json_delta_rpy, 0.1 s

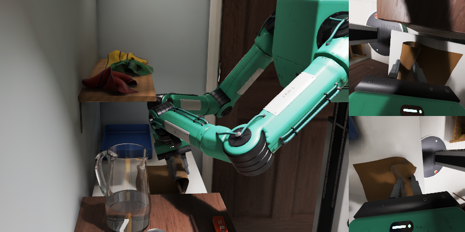R 490 -104 65, -29 -1 -96, -96 0 29, 25. L 491 27 64, -28 -1 -96, 96 1 -28, 37. Base. Camera 640 1175 618, -10 -95 -30, -99 10 2

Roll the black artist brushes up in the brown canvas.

{"right": {"position": {"x": 2.2, "y": -0.5, "z": -0.8}, "rotation": {"roll": -0.1, "pitch": 3.3, "yaw": 0.0}, "grip": 0.19}, "left": {"position": {"x": 1.2, "y": -0.9, "z": -1.1}, "rotation": {"roll": -0.1, "pitch": 3.0, "yaw": 0.1}, "grip": 0.30}}
